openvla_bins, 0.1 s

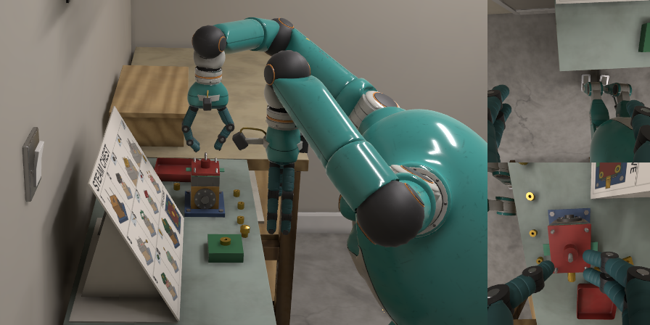R -83 -43 1844, -4 93 37, -100 -1 -8, 32, tips 0 -25 145, 12 24 147, -12 24 147. L 60 74 1385, -4 93 37, 4 -37 93, 126, tips 0 75 145, 12 -74 147, -12 -74 147. Camera 792, 4 -93 -36

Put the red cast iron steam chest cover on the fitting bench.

128 131 129 128 128 128 65 128 128 128 128 128 128 128 128 128 128 128 128 128 128 128 255 128 128 128 128 128 128 128 128 128
